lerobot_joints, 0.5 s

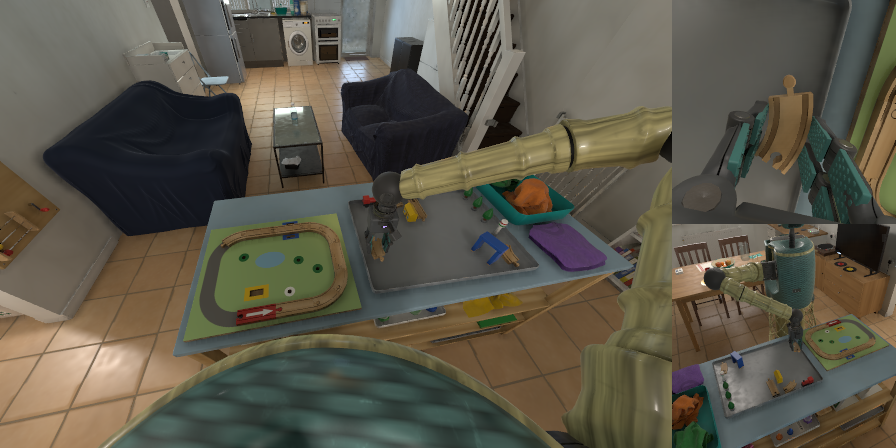R joints 115 35 53 123 -84 -61 72, 594 -89 71, 0 0 -100, -13 99 0, 43. Torso joints 574. Base. Camera 129 6 662, 68 6 -74, 9 -100 0
{"j1.pos": 114.9, "j2.pos": 35.4, "j3.pos": 53.3, "j4.pos": 123.0, "j5.pos": -83.6, "j6.pos": -61.5, "j7.pos": 72.0, "grip.pos": 38, "t1.pos": 573.9, "forward.pos": 0.0, "left.pos": 0.0, "turn_left.pos": 0.0}

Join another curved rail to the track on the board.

{"j1.pos": 112.6, "j2.pos": 21.9, "j3.pos": 58.7, "j4.pos": 118.5, "j5.pos": -81.0, "j6.pos": -60.6, "j7.pos": 84.6, "grip.pos": 29, "t1.pos": 573.4, "forward.pos": 0.1, "left.pos": 0.0, "turn_left.pos": 0.0}
